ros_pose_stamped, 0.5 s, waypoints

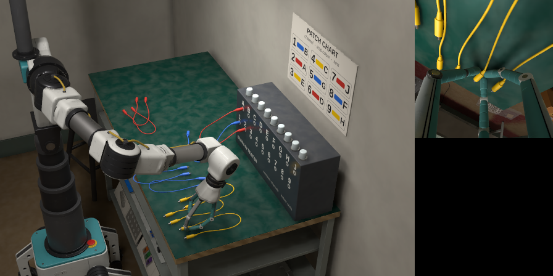R 383 -500 10, -40 6 -91, 3 -100 -8, 9, tips 0 -14 199, 3 5 197, -10 6 199. Base. Camera -80 -1931 1489, 28 76 -59, 94 -35 0
pose: {position: {x: 0.3829, y: -0.5003, z: 0.0099}, orientation: {x: -0.978, y: -0.025, z: 0.206, w: 0.036}}
gripper: {position: 0.0088}
thumb: {thumb_x: 0.0000, thumb_y: -0.0143, thumb_z: 0.1987}
index: {index_x: 0.0029, index_y: 0.0052, index_z: 0.1969}
middle: {middle_x: -0.0103, middle_y: 0.0064, middle_z: 0.1995}
base: {forward: 0.0000, left: 0.0000, turn_left: 0.000}

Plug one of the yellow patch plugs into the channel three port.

pose: {position: {x: 0.3787, y: -0.5023, z: -0.0046}, orientation: {x: -0.977, y: -0.023, z: 0.209, w: 0.032}}
gripper: {position: 0.0097}
thumb: {thumb_x: 0.0000, thumb_y: 0.0049, thumb_z: 0.1916}
index: {index_x: -0.0166, index_y: -0.0098, index_z: 0.1870}
middle: {middle_x: 0.0155, middle_y: -0.0088, middle_z: 0.1867}
base: {forward: 0.0000, left: -0.0001, turn_left: 0.000}
